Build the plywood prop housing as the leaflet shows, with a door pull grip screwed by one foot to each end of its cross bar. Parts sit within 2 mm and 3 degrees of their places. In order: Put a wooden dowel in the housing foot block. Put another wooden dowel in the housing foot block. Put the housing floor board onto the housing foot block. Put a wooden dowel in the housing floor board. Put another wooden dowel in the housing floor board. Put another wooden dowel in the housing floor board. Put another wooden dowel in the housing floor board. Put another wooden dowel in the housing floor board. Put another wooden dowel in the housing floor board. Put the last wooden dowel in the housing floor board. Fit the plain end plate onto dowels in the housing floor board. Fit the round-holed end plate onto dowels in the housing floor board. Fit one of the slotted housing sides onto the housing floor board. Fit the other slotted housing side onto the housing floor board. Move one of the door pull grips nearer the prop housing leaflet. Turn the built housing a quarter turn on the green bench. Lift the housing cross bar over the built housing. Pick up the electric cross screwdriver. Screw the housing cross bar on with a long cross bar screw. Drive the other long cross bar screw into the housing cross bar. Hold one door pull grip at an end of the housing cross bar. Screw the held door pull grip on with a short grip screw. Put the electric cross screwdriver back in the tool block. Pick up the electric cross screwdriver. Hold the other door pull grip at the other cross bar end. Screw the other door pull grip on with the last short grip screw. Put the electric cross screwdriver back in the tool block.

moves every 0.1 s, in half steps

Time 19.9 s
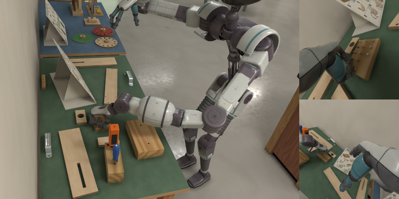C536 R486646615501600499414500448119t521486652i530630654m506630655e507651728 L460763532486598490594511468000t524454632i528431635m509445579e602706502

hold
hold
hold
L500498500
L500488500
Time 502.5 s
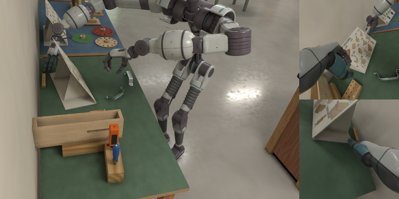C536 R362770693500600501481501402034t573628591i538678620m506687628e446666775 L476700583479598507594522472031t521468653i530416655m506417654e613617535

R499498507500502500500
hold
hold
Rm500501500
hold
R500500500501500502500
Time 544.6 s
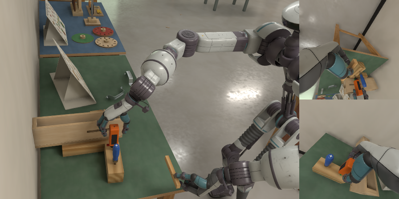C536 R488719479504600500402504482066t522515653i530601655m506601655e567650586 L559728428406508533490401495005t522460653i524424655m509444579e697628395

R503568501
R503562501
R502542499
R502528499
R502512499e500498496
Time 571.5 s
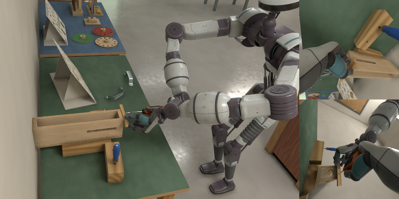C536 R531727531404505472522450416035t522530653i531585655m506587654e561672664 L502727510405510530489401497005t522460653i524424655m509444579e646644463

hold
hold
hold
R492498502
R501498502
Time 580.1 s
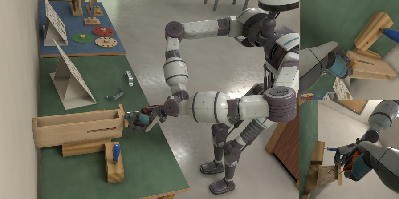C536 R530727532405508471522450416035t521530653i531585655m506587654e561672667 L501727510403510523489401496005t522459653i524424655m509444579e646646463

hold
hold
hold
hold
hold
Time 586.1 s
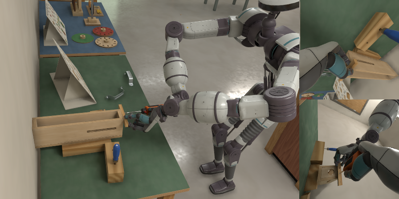C536 R530727532405508471522450416035t521530653i530585655m506587654e561671667 L501727510403510523489401496005t522460653i524424655m509444579e646646463

hold
hold
hold
hold
hold
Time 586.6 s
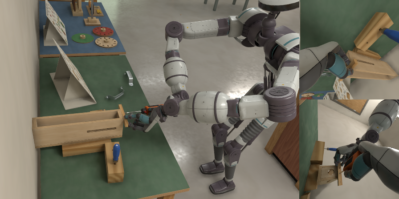C536 R530727532405508471522450416035t521530653i530585655m506587654e561671667 L501727510403510523489401496005t522460653i524424655m509444579e646646463

hold
hold
hold
hold
hold
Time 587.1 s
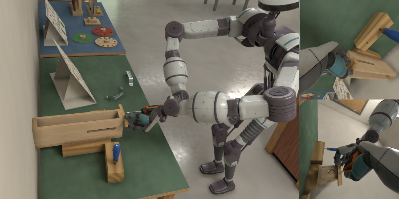C536 R530727532405508471522450416035t521530653i530585655m506587654e561671667 L501727510403510523489401496005t522460653i524424655m509444579e646646463

hold
L497504499503500501500
L500504500
L497504499
L495502498
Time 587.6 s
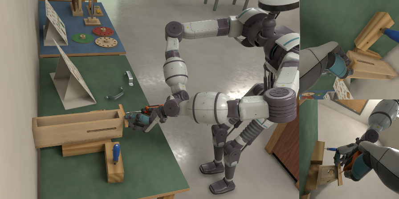C536 R530727532405508471522450416035t521530653i530585655m506587654e561672667 L502727510403509523490401495005t523460653i524424655m509444579e646647463

hold
hold
hold
hold
hold
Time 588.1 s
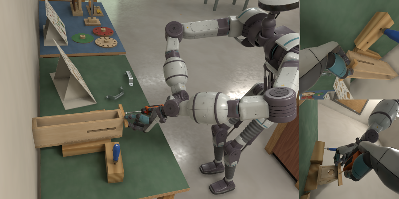C536 R530727532405508471522450416035t521530653i530585655m506587654e561672667 L502727510403509523490401495005t523460653i524424655m509444579e646647463

R488500499
R483500497
R479500497
R478500500
R477500498 L495502498502500499500
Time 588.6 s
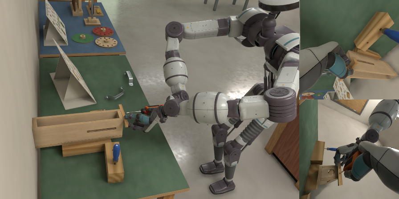C536 R530727532405507471522450416035t521530653i530585655m506587654e561672667 L502727510403509523490401495005t523460653i524424655m509444579e646647463

R475500499
hold
R475500499
R474500497
R474500497497502499500
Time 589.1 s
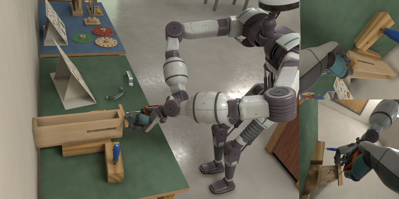C536 R529727532405507470522450416035t521530653i530585655m506587654e561672667 L502727510403509523490401495005t523460653i524424655m509444579e646647463

hold
R474500497
hold
R474500497
hold
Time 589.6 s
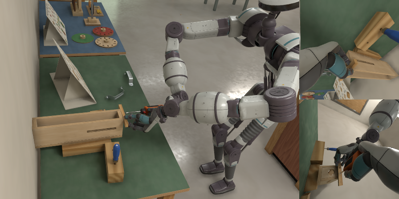C536 R529728532405507470522450416035t520530652i530585655m506587654e561672667 L502727510403509523490401495005t522459653i524424655m509444579e646647463

R473500500497502499500
hold
hold
R474500497
R474500497497502499500
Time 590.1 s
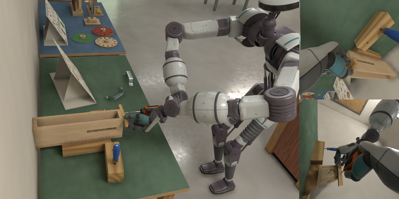C536 R529728531405507470522450416035t520530652i530585655m506587654e561672667 L502727510403509523490401495005t522460653i524424655m509444579e646647463

R472498498
hold
hold
R474500497497502499500
R472500498
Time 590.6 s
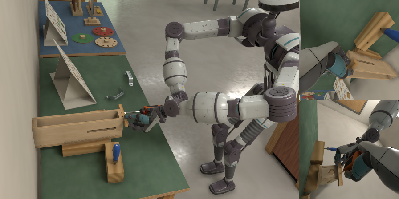C536 R528728531405508470522449417036t520530652i530585655m506587654e561672667 L502727510403509523490401495005t522460653i524424655m509444579e646647463

hold
hold
hold
hold
hold
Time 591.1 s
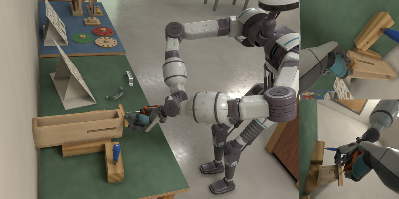C536 R528728531405508470522449417036t520530652i530585655m506587654e561672667 L501727510403509523490401495005t522460653i524424655m509444579e646647463

R472498498495502498500
hold
hold
hold
hold
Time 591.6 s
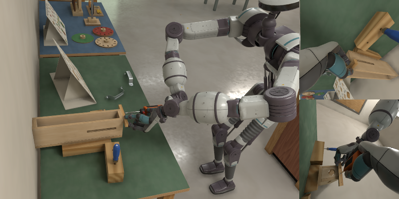C536 R528728531405508470522449417036t518530652i531584655m507588654e561673667 L501727510403509523490401495005t522459653i524424655m509444579e646647463

hold
hold
hold
hold
R471498499
hold
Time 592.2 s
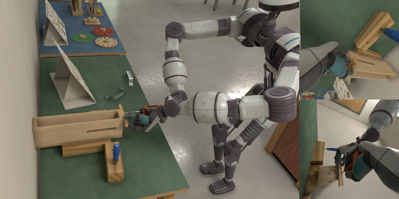C536 R528728531405508469522449417036t516530652i531584655m507589654e561673667 L501727510403509523490401495005t522459653i524423655m509444579e646647463

hold
R473498500
hold
R496502500500500500500 L496504500
hold
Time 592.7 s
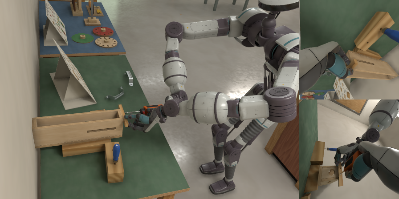C536 R528728531405508469523450416036t518530652i530584655m506588654e561672667 L501727511403509523490401495005t522460653i524424655m509444579e646647463

R495504498499500498500t507537488
hold
hold
hold
R496500500
hold
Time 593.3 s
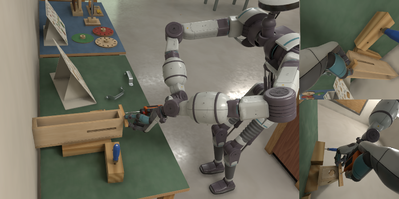C536 R528728531405508469523450417036t518530652i530584655m506588654e561673667 L501727511403509523490401495005t522460653i524424655m509444579e646647463

hold
hold
R497502499497504504500
R497504499497506508500
R496504497496506511500
R496502497497506508500t504537488m500487496e505512482
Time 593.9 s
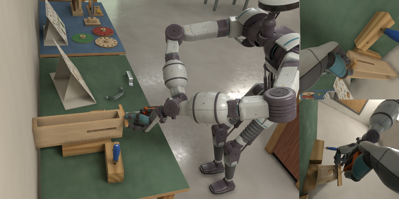C536 R529728531404503472523449417036t520529652i530584655m506587654e562676666 L501727510403509523490401495005t522460653i524424655m509444579e646647463

R496500500498506505500
R497498499
R504500503t502538487
R514498506
R530498512e500504504
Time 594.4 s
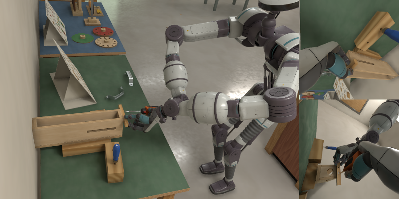C536 R530728532403501474522449417036t519530652i530584655m506587654e562677665 L501727510403509523490401495005t522460653i524424655m509444579e646647463

R544500512t502537488e500506504
R543500511e500506504
R533500509e502506504
R516498506
hold
